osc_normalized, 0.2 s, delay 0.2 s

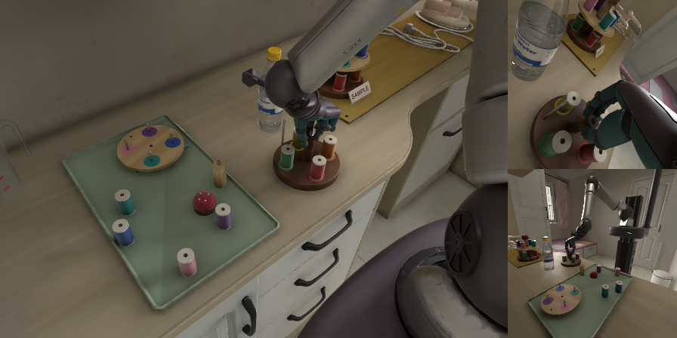R 478 -225 87, -2 -6 -100, 26 -96 5, 15, tips 15 30 124, 25 58 125, 5 62 126, -10 43 56, -22 41 51. Base. Camera 80 247 613, 54 -43 -72, -61 -79 2

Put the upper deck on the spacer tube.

[0.095, 0.091, 0.188, 0.041, -0.017, -0.073, 0.32, -0.002, -0.019, 0.000, -0.008, 0.025, 0.000, -0.003, 0.021, 0.000, 0.000, -0.008, 0.027, -0.004, -0.011, 0.027, 0.000, 0.000, 0.000]
